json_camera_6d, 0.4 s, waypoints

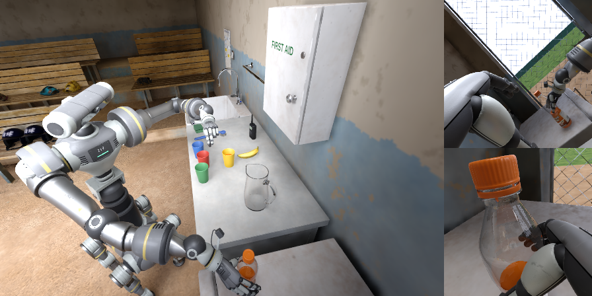R 88 404 655, 73 33 59, 39 51 -77, 81, tips 13 -6 103, 17 89 104, 3 90 105, -11 90 102, -24 88 86. L -54 -19 911, 17 98 -8, -9 9 99, 81, tips 12 11 103, 20 -89 104, 6 -90 105, -8 -34 55, -18 -33 50. Camera 820, -7 -82 -57
{"right": {"position": [0.088, 0.404, 0.655], "rotation": [0.553, -0.798, -0.242, 0.394, 0.505, -0.768], "gripper": 0.081, "thumb": [0.013, -0.006, 0.103], "index": [0.017, 0.089, 0.104], "middle": [0.003, 0.090, 0.105], "ring": [-0.011, 0.090, 0.102], "little": [-0.024, 0.088, 0.086]}, "left": {"position": [-0.054, -0.019, 0.911], "rotation": [-0.981, 0.162, -0.102, -0.088, 0.091, 0.992], "gripper": 0.081, "thumb": [0.012, 0.011, 0.103], "index": [0.020, -0.089, 0.104], "middle": [0.006, -0.090, 0.105], "ring": [-0.008, -0.034, 0.055], "little": [-0.018, -0.033, 0.050]}}

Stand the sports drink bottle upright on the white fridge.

{"right": {"position": [0.030, 0.405, 0.631], "rotation": [0.552, -0.798, -0.241, 0.396, 0.505, -0.767], "gripper": 0.081, "thumb": [0.013, -0.010, 0.103], "index": [0.017, 0.089, 0.104], "middle": [0.003, 0.090, 0.105], "ring": [-0.011, 0.090, 0.102], "little": [-0.024, 0.088, 0.086]}, "left": {"position": [-0.054, -0.018, 0.910], "rotation": [-0.981, 0.163, -0.102, -0.088, 0.091, 0.992], "gripper": 0.081, "thumb": [0.012, 0.010, 0.103], "index": [0.020, -0.089, 0.105], "middle": [0.005, -0.090, 0.105], "ring": [-0.008, -0.034, 0.056], "little": [-0.017, -0.033, 0.050]}}
